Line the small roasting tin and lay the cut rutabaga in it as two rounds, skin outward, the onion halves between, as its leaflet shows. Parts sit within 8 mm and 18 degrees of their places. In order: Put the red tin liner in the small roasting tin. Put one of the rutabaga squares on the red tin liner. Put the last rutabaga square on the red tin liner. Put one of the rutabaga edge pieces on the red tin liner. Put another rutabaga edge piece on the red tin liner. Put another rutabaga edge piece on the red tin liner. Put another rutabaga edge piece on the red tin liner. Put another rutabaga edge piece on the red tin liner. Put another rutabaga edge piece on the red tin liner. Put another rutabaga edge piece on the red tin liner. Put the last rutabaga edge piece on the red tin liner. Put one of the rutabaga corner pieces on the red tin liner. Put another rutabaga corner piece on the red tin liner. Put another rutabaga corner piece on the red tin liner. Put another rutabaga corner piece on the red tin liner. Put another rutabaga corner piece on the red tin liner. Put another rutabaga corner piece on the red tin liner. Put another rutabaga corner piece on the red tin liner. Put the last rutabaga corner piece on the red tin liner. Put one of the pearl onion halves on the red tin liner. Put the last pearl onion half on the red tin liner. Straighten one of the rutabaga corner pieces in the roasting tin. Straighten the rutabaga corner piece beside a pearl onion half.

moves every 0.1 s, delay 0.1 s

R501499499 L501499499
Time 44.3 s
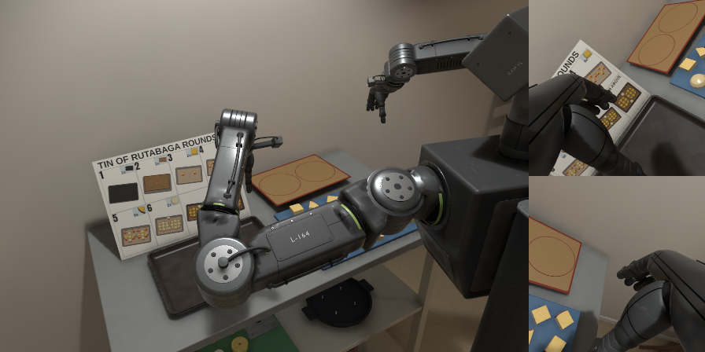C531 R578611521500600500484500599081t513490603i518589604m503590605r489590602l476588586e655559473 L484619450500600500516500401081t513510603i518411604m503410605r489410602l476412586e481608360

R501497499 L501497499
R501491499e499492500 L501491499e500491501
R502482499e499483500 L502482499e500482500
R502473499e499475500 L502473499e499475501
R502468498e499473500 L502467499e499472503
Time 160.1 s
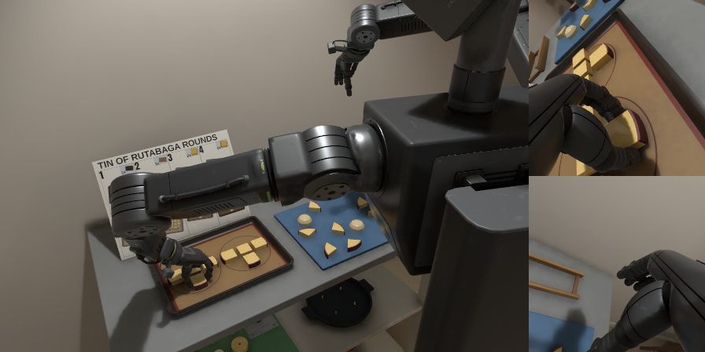C531 R551586511500600500486500599081t513490603i518589604m503590605r489590602l476588586e627533462 L447688436500600499418500443035t512484605i520438606m505436606r491464547l482465543e446588381

L502482499t500505500i500495500m500495500r500500502l500500502
L503479500m500498500r500501503l500501503
L514477505r500502506l500501505
L526475511l501501504
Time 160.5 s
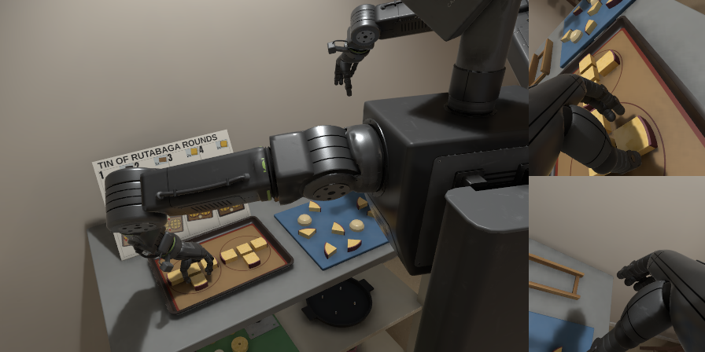C531 R551586511500600500486500599081t513490603i518589604m503590605r489590602l476588586e627533462 L448682436500600500418500443044t512489605i520433606m505432606r491465549l481466545e446585379

L542479519501499500500r500500503l500500502
L554484525501498500500r500500502l500500501
L562490528l500500501
L565492530501498500500r500500502
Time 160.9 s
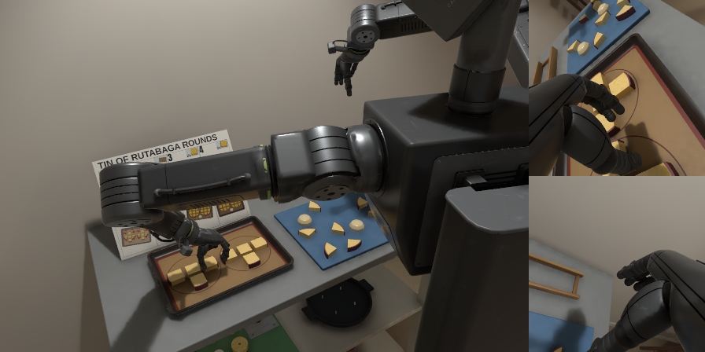C531 R551586511500600500486500599081t513490603i518589604m503590605r489590602l476588586e627533462 L458677441500600500419500442045t512489605i520432606m505432606r491466553l481466548e445581378

L565493530501498500500
L565493530l501500501
L566495530500498500500
L566496530
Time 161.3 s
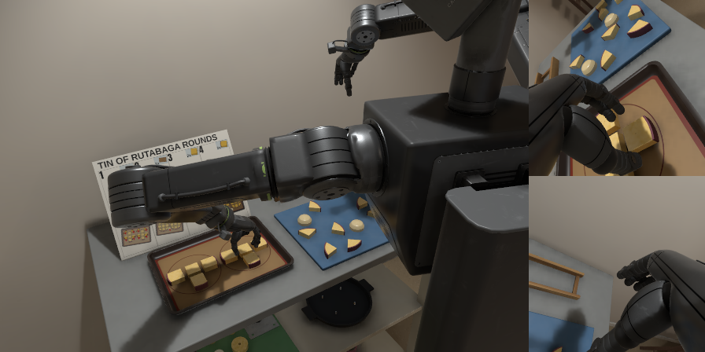C531 R551586511500600500486500599081t513490603i518589604m503590605r489590602l476588586e627533462 L482674453499600500420499440045t512489605i520432606m505432606r491466555l482467549e446585383

L566496530501498500500e510524537
L566496530501498500500e513524541
L566497530501498499500
L566498530501498499500
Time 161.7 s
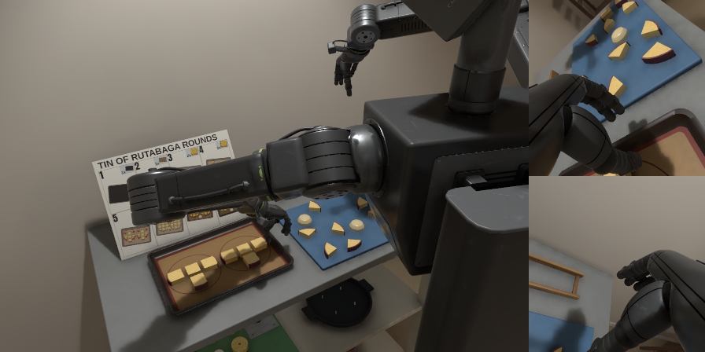C531 R551586511500600500486500599081t513490603i518589604m503590605r489590602l476588586e627533462 L501674462499600500421499439045t512489605i520432606m505432606r491466555l482467550e448593394

L566498529500497500500
L566498530
L566498530501498500500
L565499530501498500500
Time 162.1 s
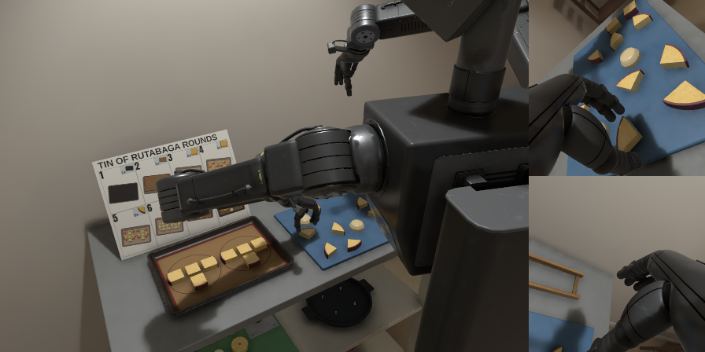C531 R551586511500600500486500599081t513490603i518589604m503590605r489590602l476588586e626533462 L525674473499600499422499437045t512489605i520432606m505432606r491466555l482467550e456603408

L565500529501498500500
L565500529501498500500
L566500529501498500500
L566501529501498500500e554516539
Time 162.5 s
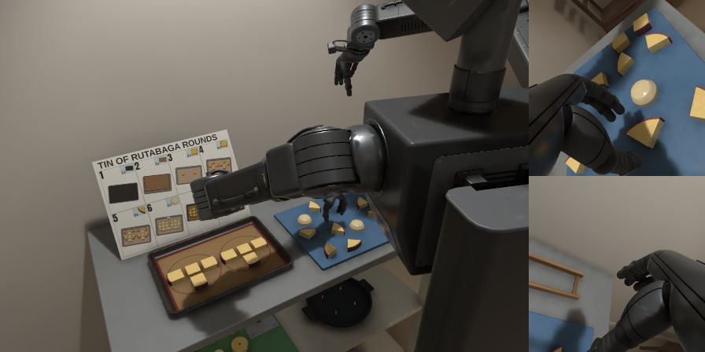C531 R551586511500600500486500599081t513490603i518589604m503590605r489590602l476588586e626533462 L546674483500600500424500435045t512489605i520432606m505432606r491466555l482467550e469612422

L566502529500498500500
L565503529501498500500
L565503529501498500500
L564504529501498500500
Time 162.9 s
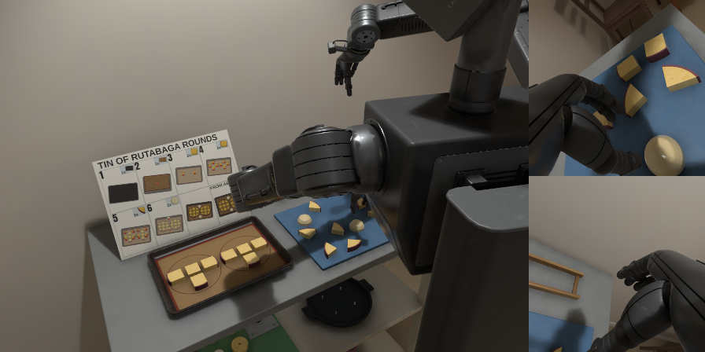C531 R551586511500600500486500599081t513490603i518589604m503590605r489590602l476588586e626533462 L567675494500600500425499434045t512489605i520432606m505432606r491466555l482467550e488617434

L564504529
L562505528501498500500
L554504523
L542504518e554488512
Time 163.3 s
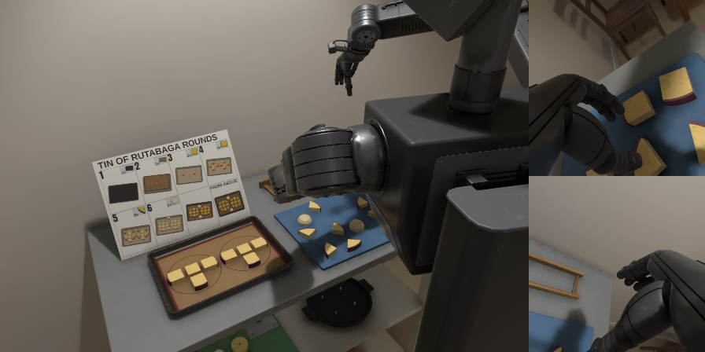C531 R551586511500600500486500599081t513490603i518589604m503590605r489590602l476588586e626533462 L588676504499600499426499432045t512489605i520432606m505432606r491466555l482467550e511618442

L525502511e534489508
Le517492505
L502500501
hold
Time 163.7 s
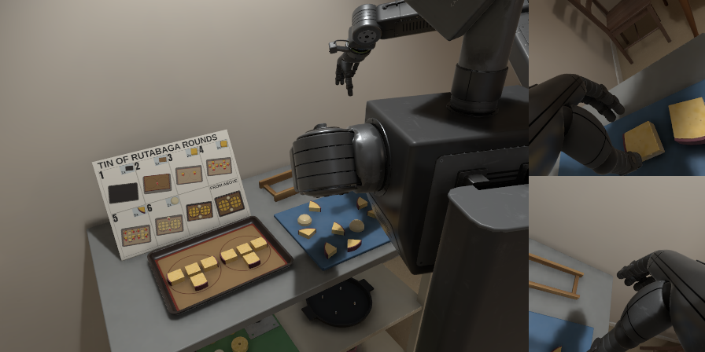C531 R552586511500600500486500599081t513490603i518589604m503590605r489590602l476588586e627533462 L597677508499600500427499432045t512489605i520432606m505432606r491466555l482467550e524615445

hold
hold
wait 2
L498500498
hold
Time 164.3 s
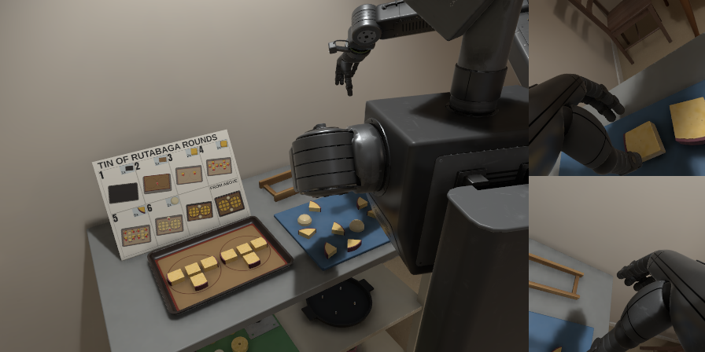C531 R552586511500600500486500599081t513490603i518589604m503590605r489590602l476588586e627533462 L597677508499600500427500432045t512489605i520432606m505432606r491466555l482467550e524615445

hold
hold
hold
L500509498t500501500i500498500m500498500e505499500
L499519498499499499500e509500500
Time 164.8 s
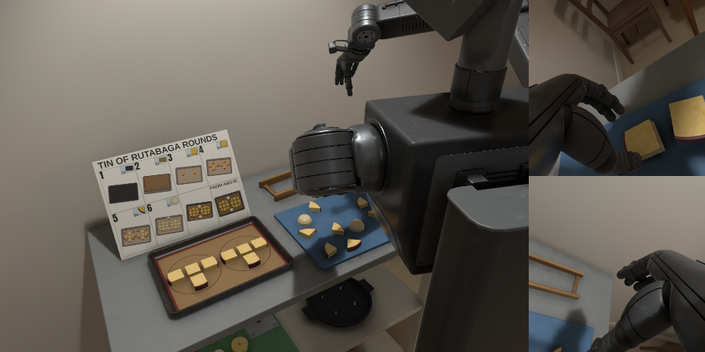C531 R552586511500600500486500599081t513490603i518589604m503590605r489590602l476588586e627533462 L597677508500600500427500432045t512489605i520432606m505432606r491466555l482467550e524615445

L499525499e513502498
L499523499e514504497
L500515499
L500507498
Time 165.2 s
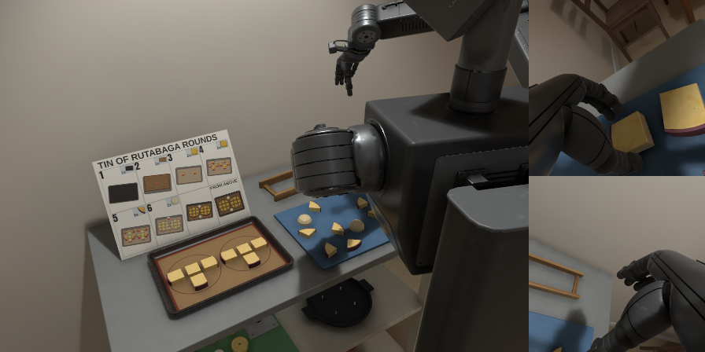C531 R552586511500600500486500599081t513490603i518589604m503590605r489590602l476588586e627533462 L597685508500600499427500431047t512490605i520431606m505430606r491466555l482467550e527616445

L500502498
hold
hold
hold
Lt500494500i500505500m500506500
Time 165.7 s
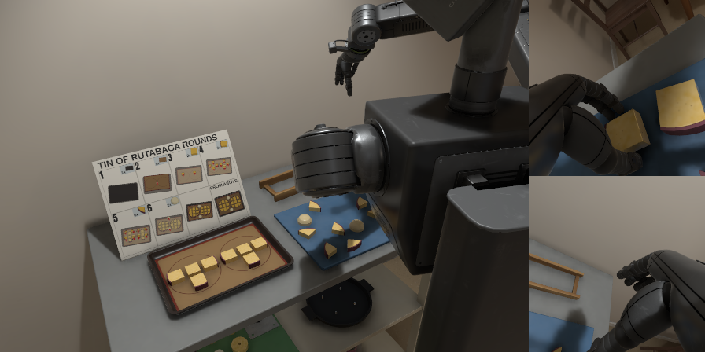C531 R551586511500600500486500599081t513490603i518589604m503590605r489590602l476588586e627533462 L597686508500600499427500431047t512490605i520431606m505430606r491466555l482467550e528616444

Lt500489500i500511500m500512500
Lt500492500i500509500m500509500
Lt501494499i500503499m500503499
Lt501490498i499502499m500504498r500500498l500500498
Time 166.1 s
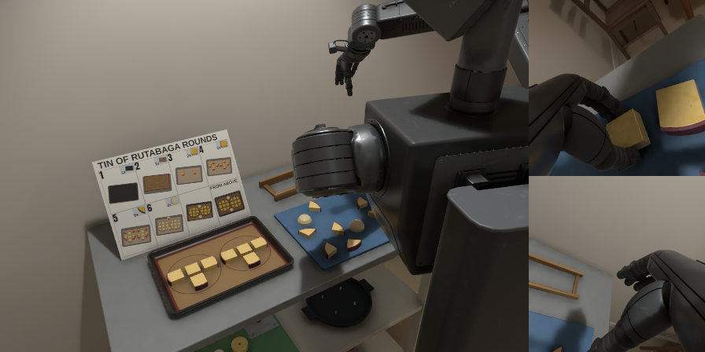C531 R552586511500600500486500599081t513490603i518589604m503590605r489590602l476588586e627533462 L597686508500600499427500431034t512485605i520439606m505437606r491466555l482467550e528616444

Lt501485496i499504499m500507497
Lr500500497
Lt500486497i500508499m500510497l501500498
L499495498r500500498
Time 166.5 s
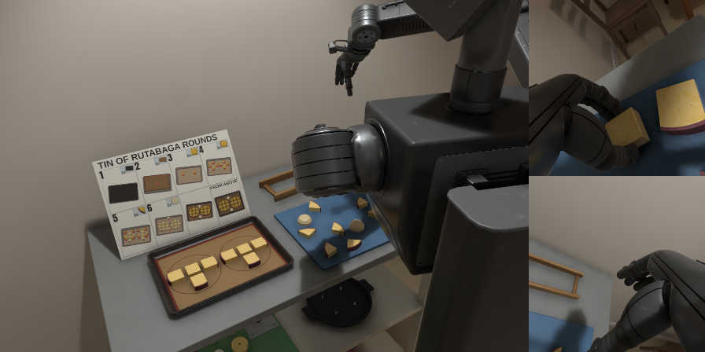C531 R552586511500600500486500599081t513490603i518589604m503590605r489590602l476588586e627533462 L597687508500600499427500431031t513482604i520438605m505437605r491466553l482467548e528616444

L499489498r500500498l501499498
L499483499i499506499r500500498l500500498
L500480499
L491479496t500485497m499508498r500500498l500500498
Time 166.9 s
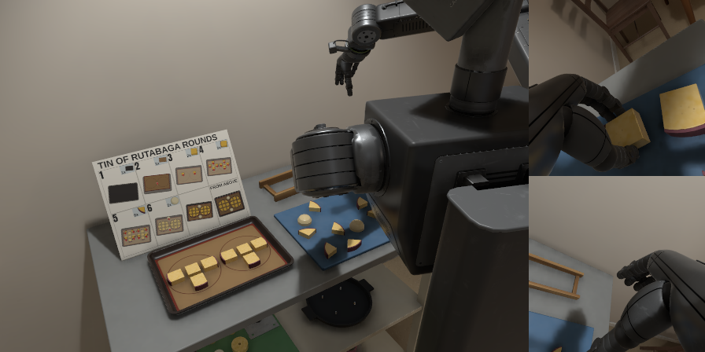C531 R552586511500600500486500599081t513490603i518589604m503590605r489590602l476588586e627533462 L597683508500600500427500431031t513482604i520440605m506438605r491466551l482466545e527616445

L477480492
L460483486500501500500
L445486482500502500500r500499498l500499499e436497494
L436490479500502500500e431495489
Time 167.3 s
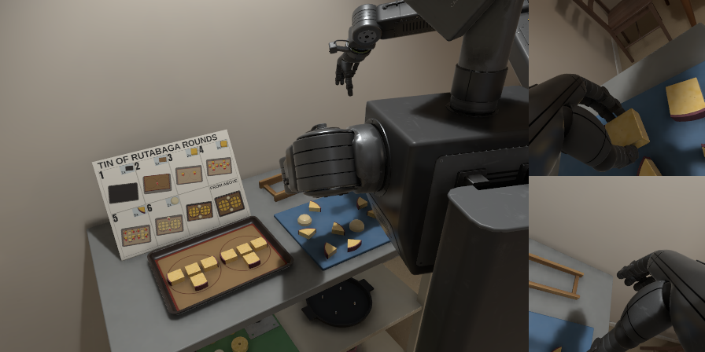C531 R552586511500600500486500599081t513490603i518589604m503590605r489590602l476588586e627533462 L591678506500600500427500431031t512482604i520439605m505438605r492466549l482466544e517615446

L431492478500503500500
L430494477
L430495477499503501500
L431496477
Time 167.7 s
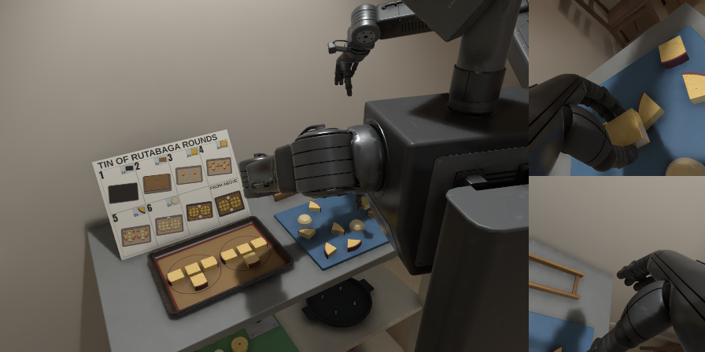C531 R551586511500600500486500599081t513490603i518589604m503590605r489590602l476588586e627533462 L567675499500600501425501433031t512482604i520439605m505438605r492465548l482465543e494613441

L431497478499502500500
L431497478499502500500
L430498478499502500500e453479468
L430498478500503500500
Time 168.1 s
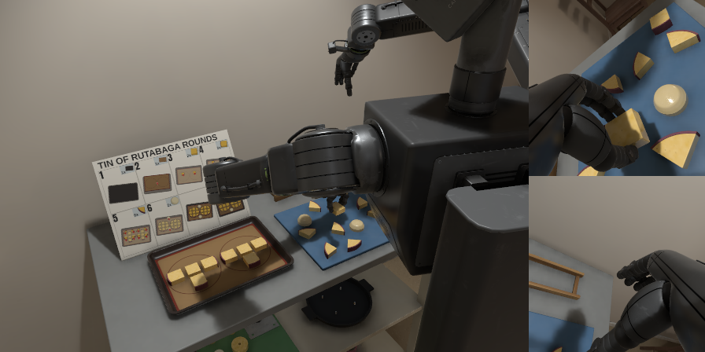C531 R551586511500600500486500599081t513490603i518589604m503590605r489590602l476588586e627534462 L544674492500600501424500435031t512482604i520439605m505438605r492465548l482465543e475609431

L430499478
L431499478500502500500
L431499478499502500500
L431499478499502501500
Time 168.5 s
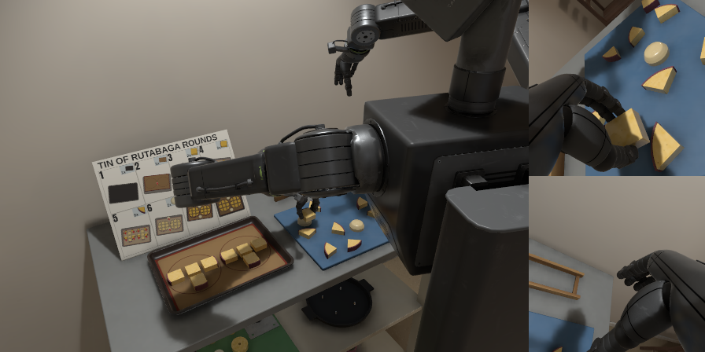C531 R551586511500600500486500599081t513490603i518589604m503590605r489590602l476588586e627533462 L521673485500600501422501437031t512482604i520439605m505438605r492465548l482465543e461602418

L431500478499502501500
L431500478500502500500
L431501478500502500500
L432501478500502500500
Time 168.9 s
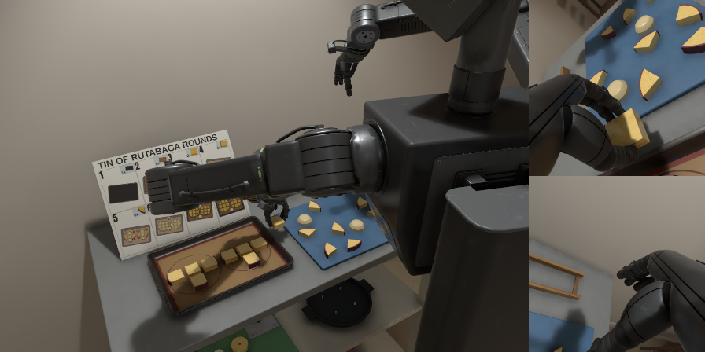C531 R551586511500600500486500599081t513490603i518589604m503590605r489590602l476588586e627533462 L498674477500600500421500439031t512482604i520439605m505438605r492465548l482465543e453596406

L432501478500502501500
L432502479500502500500
L432503479500502500500t499486497r500499499e495493485
L433506479500503500500
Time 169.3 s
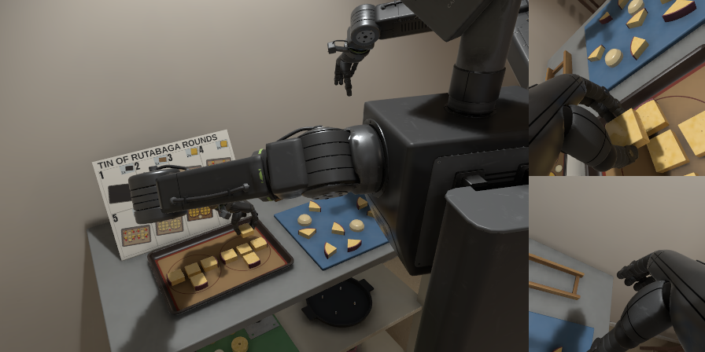C531 R551586511500600500486500599081t513490603i518589604m503590605r489590602l476588586e627534462 L475674471500600500419500441031t512482604i520439605m505438605r492465548l482465543e449593396

L433508478
L434511478500502501500
L434512479500502501500
L440512480500502501500
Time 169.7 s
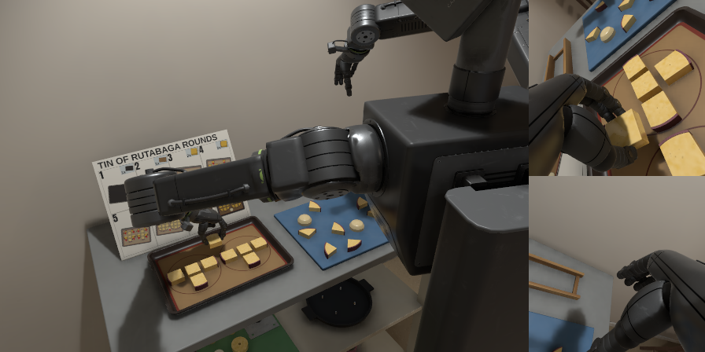C531 R551586511500600500486500599081t513490603i518589604m503590605r489590602l476588586e627533462 L453677464501600500418501443031t511482604i520440605m505437605r492464547l482465543e448593393

L450510483
L465507488
L481503493
hold
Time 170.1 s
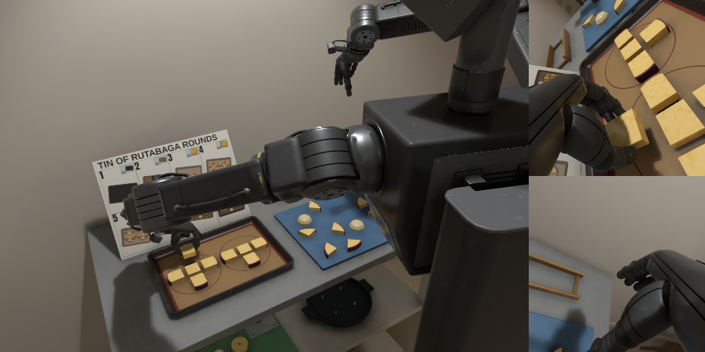C531 R551586511500600500486500599081t513490603i518589604m503590605r489590602l476588586e627533462 L436681459501600501417501444031t511482604i520440605m505437605r492464547l482465543e450598395

hold
hold
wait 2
L502499499t502486497
L503499499
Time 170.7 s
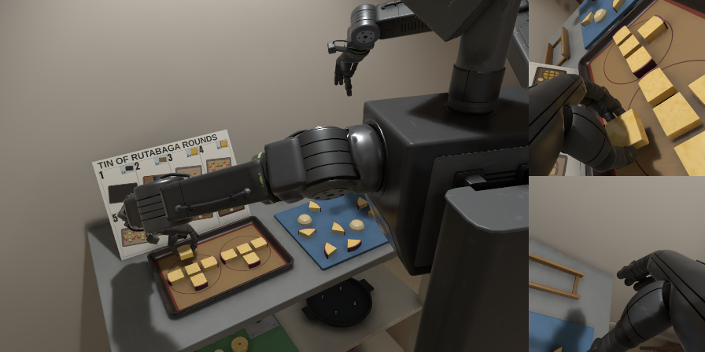C531 R551586511500600500486500599081t513490603i518589604m503590605r489590602l476588586e627533462 L435681458500600500417500444031t511482604i520440605m505437605r492464547l482465543e451598396

hold
hold
hold
L501506499500499500500
L501513499500498500500
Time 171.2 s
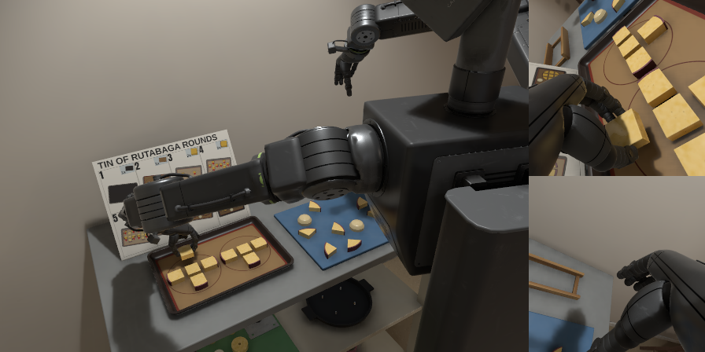C531 R551586511500600500486500599081t513490603i518589604m503590605r489590602l476588586e627533462 L435681458500600500417500444031t512482604i520440605m505438605r492464547l482465543e450598396

L502518499
L502518499
L502512499
L501506498
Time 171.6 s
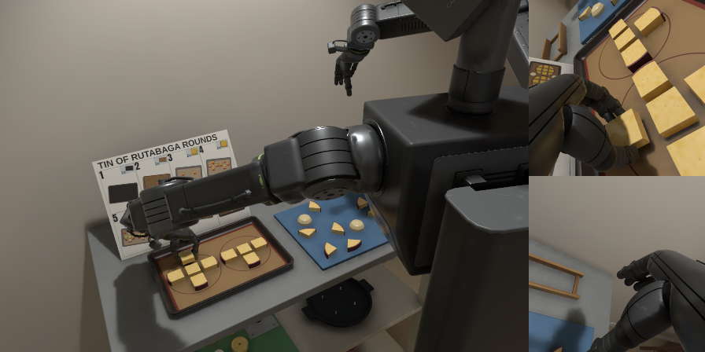C531 R551586511500600500486500599081t513490603i518589604m503590605r489590602l476588586e627533462 L435685458500600500418500443031t512482604i520440605m505438605r492464547l482465543e453602398

hold
hold
hold
Lt500489498i500505499m500506498
L502498499t500496500i500502500m500502500
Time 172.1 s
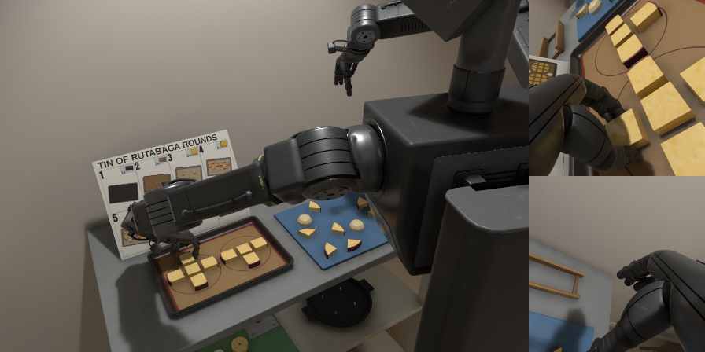C531 R551586511500600500486500599081t513490603i518589604m503590605r489590602l476588586e627533462 L435688458500600500418500443031t512482604i520440605m505438605r492464547l482465543e453603399

Lt500501500i500499500m500499500
L502497499t500501500i500498500
L501492499t500501500i500498500m500498500
L501486499t500502500i500497500m500498500
